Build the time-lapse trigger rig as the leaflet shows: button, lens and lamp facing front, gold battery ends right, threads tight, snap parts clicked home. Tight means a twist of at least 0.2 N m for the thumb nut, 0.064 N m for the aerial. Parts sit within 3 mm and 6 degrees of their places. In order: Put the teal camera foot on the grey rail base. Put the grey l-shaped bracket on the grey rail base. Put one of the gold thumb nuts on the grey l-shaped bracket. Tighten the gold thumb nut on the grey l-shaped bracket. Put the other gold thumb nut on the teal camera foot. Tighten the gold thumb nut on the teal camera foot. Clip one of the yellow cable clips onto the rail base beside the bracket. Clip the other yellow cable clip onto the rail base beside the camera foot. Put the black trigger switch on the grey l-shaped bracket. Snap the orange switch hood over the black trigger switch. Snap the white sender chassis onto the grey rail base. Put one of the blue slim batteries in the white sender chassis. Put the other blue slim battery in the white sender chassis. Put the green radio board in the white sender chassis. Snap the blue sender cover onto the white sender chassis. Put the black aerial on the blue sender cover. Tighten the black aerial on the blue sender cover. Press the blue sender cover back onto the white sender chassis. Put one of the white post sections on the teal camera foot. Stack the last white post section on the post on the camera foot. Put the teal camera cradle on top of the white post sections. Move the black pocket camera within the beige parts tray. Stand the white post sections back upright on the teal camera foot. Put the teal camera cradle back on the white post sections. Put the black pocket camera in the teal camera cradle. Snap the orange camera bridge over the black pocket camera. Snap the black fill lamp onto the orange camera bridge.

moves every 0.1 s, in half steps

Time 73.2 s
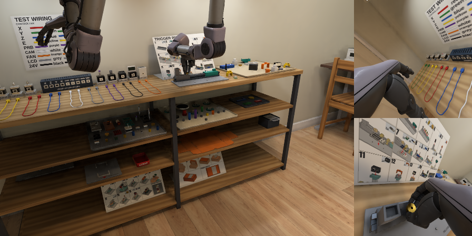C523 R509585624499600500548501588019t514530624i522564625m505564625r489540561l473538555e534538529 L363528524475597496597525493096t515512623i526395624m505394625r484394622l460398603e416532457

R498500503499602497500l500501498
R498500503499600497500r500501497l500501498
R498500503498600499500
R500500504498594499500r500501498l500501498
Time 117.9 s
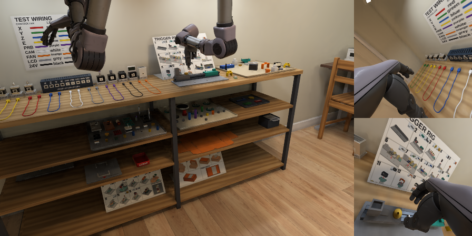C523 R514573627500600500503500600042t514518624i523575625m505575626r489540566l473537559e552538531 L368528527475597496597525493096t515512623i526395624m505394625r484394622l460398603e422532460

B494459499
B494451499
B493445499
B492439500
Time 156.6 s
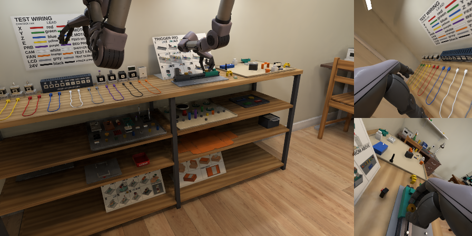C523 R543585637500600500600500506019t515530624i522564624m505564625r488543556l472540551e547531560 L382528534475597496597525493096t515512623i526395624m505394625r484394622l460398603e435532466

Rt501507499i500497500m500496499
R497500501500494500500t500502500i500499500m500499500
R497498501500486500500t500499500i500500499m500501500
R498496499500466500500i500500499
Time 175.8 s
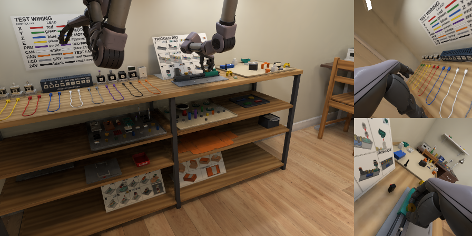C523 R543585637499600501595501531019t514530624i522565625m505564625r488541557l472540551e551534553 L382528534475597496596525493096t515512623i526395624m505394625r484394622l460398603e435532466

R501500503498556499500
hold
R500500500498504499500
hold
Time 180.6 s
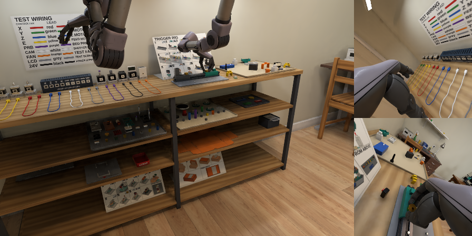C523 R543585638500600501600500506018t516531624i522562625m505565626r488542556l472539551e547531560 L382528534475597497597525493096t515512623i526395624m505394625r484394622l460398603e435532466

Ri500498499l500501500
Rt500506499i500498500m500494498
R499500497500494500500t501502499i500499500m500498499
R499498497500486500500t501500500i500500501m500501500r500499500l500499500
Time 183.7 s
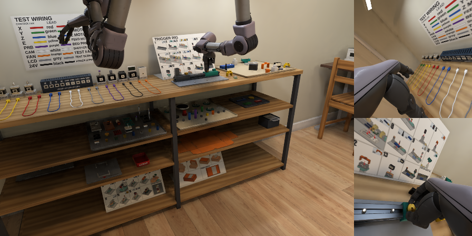C523 R543586637499600500518500598016t515530624i522561625m505562624r489540561l473538555e575536539 L382528534475597496597525493096t515512623i526395624m505394625r484394622l460398603e435532466

R500504500498528499500t505536483i499482493m500483492r500501497l500500498
R500502500498542499500t505534485i499483494m500484493l500501498
R502502501500554500500t506532486i499485494m500484493r500501497l500501498
R503504499500556500500t507530488i499486495m500485493l500501498
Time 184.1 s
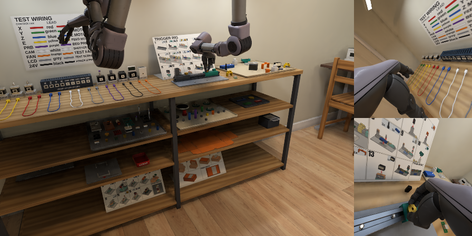C523 R542586637499600500545500590017t511530624i522561625m505563625r488541558l473538553e568537541 L382528534475597496597525493096t515512623i526395624m505394625r484394622l460398603e435532466

R503504499499556497500t509528489i499488495r500501498
R503504499499558497500t509526490i499489496m500486494l500501499
R501504498498558499500t510526490r500501499l500501499
R505504496498558499500t507525491i499491497l500501499
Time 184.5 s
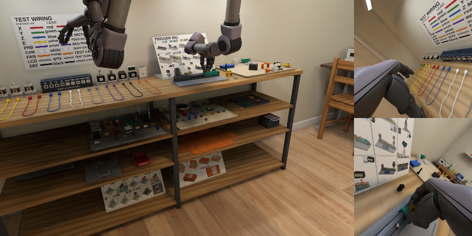C523 R542586638499600501576500565016t514531624i522559624m505564625r488543556l472539551e558536546 L382528534475597496596525493096t515512623i526395624m505394625r484394622l460398603e435532466

R504502493498546499500t506527489i499491497m500484493
Rt501525490i499491497m500482492
Rt501525490i499490497m500479491
Rt497518493i499492497m500478490
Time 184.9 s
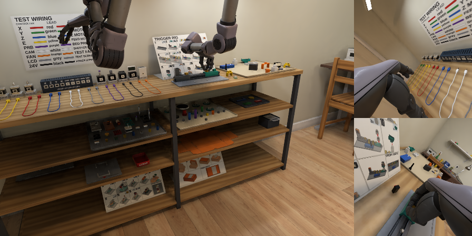C523 R542585639500600501587500549004t521541621i521554623m505564626r488543555l472540551e554535550 L382528534475597497597525493096t515512623i526395624m505394625r484394622l460398603e435532466

R505506489t496515494
Rt498508497i500497499m500489496
R503504488t500500499i500501500m500501500
Rt500500499i500502500
Rm500501500
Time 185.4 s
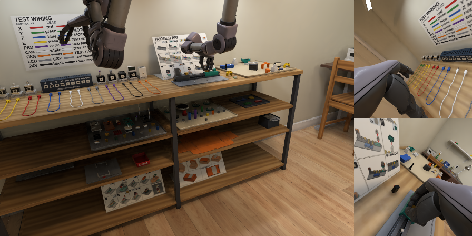C523 R542585638500600501587500549008t522538622i521556624m505566626r488543555l472540551e554535550 L382528534475597497597525493096t515512623i526395624m505394625r484394622l460398603e435532466

R504504491498502499500t499500500i500501500m500500499
Rt499499500m500500499
R505504492t499495501i500505500m500504499r500500501
Rt495487502i501513501m500506499r500498505l500499504
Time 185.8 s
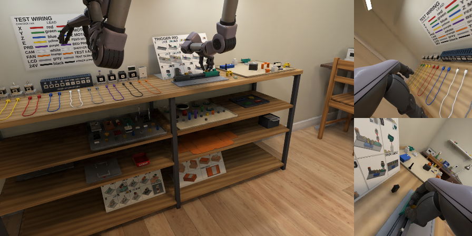C523 R542585638500600501588500548014t522536622i522559624m505569625r488543556l472540551e553535550 L382528534475597497597525493096t515512623i526395624m505394625r484394622l460398603e435532466

Rt493483502i501516501r500497506l500499505
Rt492484502i501513501m500501500r500498507l500499505
Rt496494501i500503500m500498500r500499505l500499504
Rt499501500i500498500r500500504l500499504
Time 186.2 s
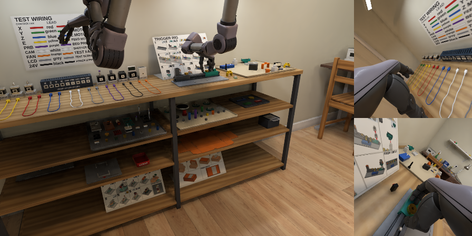C523 R543586637500600500588500548037t514520624i523573625m505571625r489540564l473538557e554535550 L382528534475597496597525493096t515512623i526395624m505394625r484394622l460398603e435532466

Rt501504500
R501498498
R503498499500496500500
R503498499500490500500
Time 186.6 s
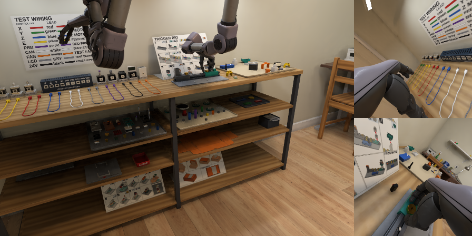C523 R543585637500600500587500550032t515523624i523571625m505571625r489540566l473538559e554535550 L382528534475597496597525493096t515512623i526395624m505394625r484394622l460398603e435532466

R501498498500478500500
R498494499500458500500
R499496497500442500500
R501500498500430500500
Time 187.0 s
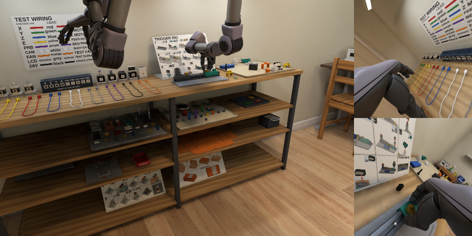C523 R543585637500600500565500576032t515523624i523571625m505571625r489540566l473538559e560537544 L382528534475597496597525493096t515512623i526395624m505394625r484394622l460398603e435532466

R501504498500428500500
R500504500501428503500
R501502498501444503500
R503500499502472501500
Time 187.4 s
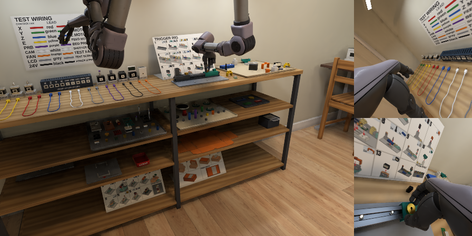C523 R543585636500600500526500597032t515523624i523571625m505571625r489540566l473538559e573536539 L382528534475597496597525493096t515512623i526395624m505394625r484394622l460398603e435532466

hold
hold
hold
R500500500t500502500i500498500m500497500
Rt500506500i499495500m500494500
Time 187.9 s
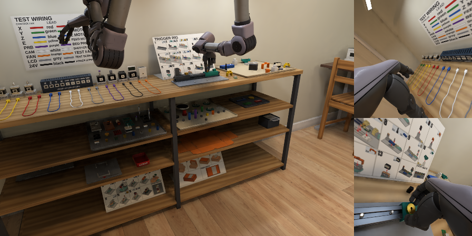C523 R543585637500600500525500597030t515524624i523570625m505569625r489540566l473538559e574536539 L382528534475597496597525493096t515512623i526395624m505394625r484394622l460398603e435532466

Rt500509500i499492500m500491500
Rt500509500i499491500m500495500
Rt500498500i500497500m500495500
Rt501507498m500496498
Rt502524491i499491496m500489495r500500498l500500498
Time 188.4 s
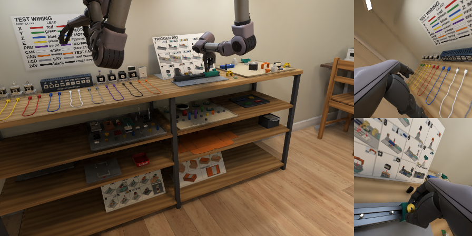C523 R543585637500600500525500597021t515528625i522564625m505563626r489540566l473538559e574536539 L382528534475597496597525493096t515512623i526395624m505394625r484394622l460398603e435532466

Rt504538483i499484493m500484491r500500497
Rt505540480i498481492m500481490l500500497
R501502503r500500497
R501502503500504500500r500500497l500500498
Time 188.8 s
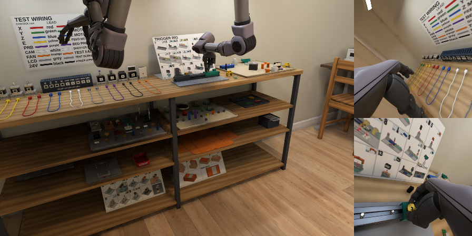C523 R543586636500600500526500597017t516531624i522563624m505562624r489540562l473538556e574536539 L382528534475597496597525493096t515512623i526395624m505394625r484394622l460398603e435532466

R501502503500514500500l500500498
R501502503500526500500t504538481m500482491r500501497l500500498
R501502503500536500500t505537482i499483494m500483492l500501498
R501502503498540499500t506535483i499484494r500501497l500501498
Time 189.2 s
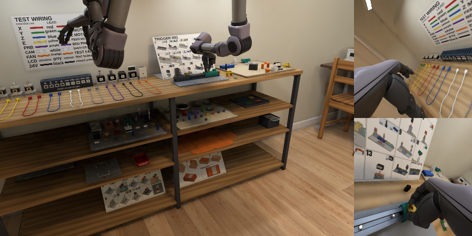C523 R543586637500600500545500589016t512531624i522562624m505562625r488541558l473538553e569537540 L382528534475597496597525493096t515512623i526395624m505394625r484394622l460398603e435532466

R502502501498544499500t507534485i499485495m500484493l500501498
R502502501500544500500t509533486i499487496r500501498l500501498
R503502499500544500500t510532487i499488496m500484493
R503502499498546499500t512530488i499489496m500484493r500501499l500501499
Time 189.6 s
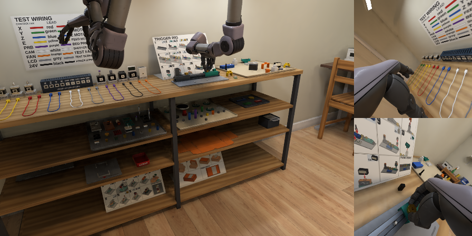C523 R543586637499600500570500571017t509530623i522561624m505563625r488542556l472540551e561537544 L382528534475597496597525493096t515512623i526395624m505394625r484394622l460398603e435532466

R503502499498546499500t512529488i499490496m500485493
R501502498498536499500t513528489i499491497m500486494r500501500
R501502498500518500500
R501502498500506500500
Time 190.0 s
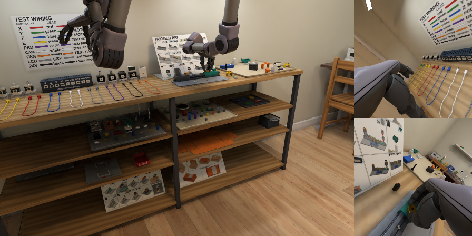C523 R543586637500600500583500556017t509530623i522561624m505563625r488543556l472540551e556536548 L382528534475597496597525493096t515512623i526395624m505394625r484394622l460398603e435532466

hold
Rt514528489
Rt508515496i500495498m500492497
Rt499500500i500499500m500499500
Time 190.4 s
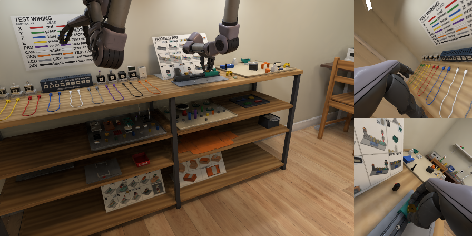C523 R543586637500600500583500556018t510530624i522562624m505564625r488543556l472540551e556536548 L382528534475597496597525493096t515512623i526395624m505394625r484394622l460398603e435532466

Rt499500500i500501500m500501500
Rt500500499
Rt501500500i500501500m500501500
Rt501499500i500501500m500501500
Rt501495500i500504500m500505500
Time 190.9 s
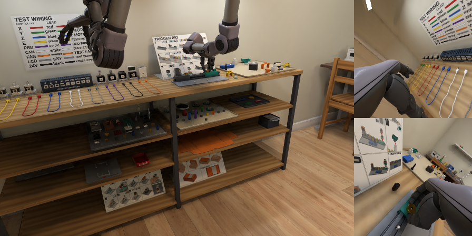C523 R543586637500600500583500555022t509528624i522564625m505565625r488543556l472540551e556536548 L382528534475597496597525493096t515512623i526395624m505394625r484394622l460398603e435532466

Rt504493500i501508500m500508500r500498504l500499504
Rt504496501m500508500r500497506
Rt504499501i500503501m500506500r500497507l500499504
Rr500499506l500499504
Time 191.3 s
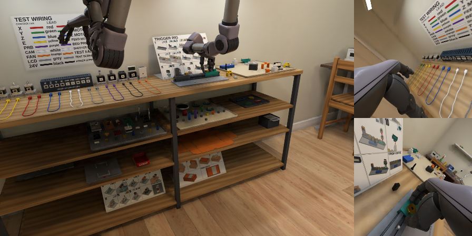C523 R543586637500600500583500555035t513522624i523572625m505573625r489540562l473539555e556536548 L382528534475597496597525493096t515512623i526395624m505394625r484394622l460398603e435532466

Ri500499500l500499504
Rl500499503
Rm500499500r500500501
R500494500
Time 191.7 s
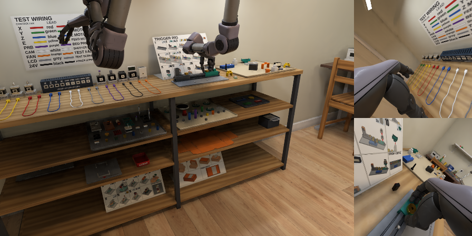C523 R543586637500600500583500555035t514523625i523571625m505574625r489540565l473538559e556536548 L382528534475597496597525493096t515512623i526395624m505394625r484394622l460398603e435532466

R500482500l500500501
R500472500m500498500
R500470500m500497500
R500478500m500498500
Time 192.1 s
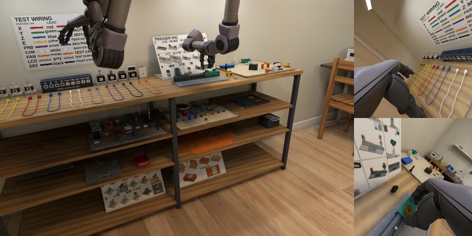C523 R543581637500600500583500555034t514523625i523571625m505572625r489540566l473538560e556536548 L382528534475597496597525493096t515512623i526395624m505394625r484394622l460398603e435532466

hold
hold
hold
Rt500499500i500502501m500499500
Rt500492501i501510502m500492496
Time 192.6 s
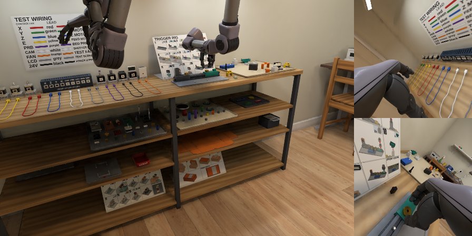C523 R543580637500600500583500555034t514522625i523572626m505570625r489540566l473538560e556536548 L382528534475597496597525493096t515512623i526395624m505394625r484394622l460398603e435532466

Rt500480501i502522502m500476477
Rt501471499i503528499m500476462
Rt501473497i502523497m500485462
Rm500495477
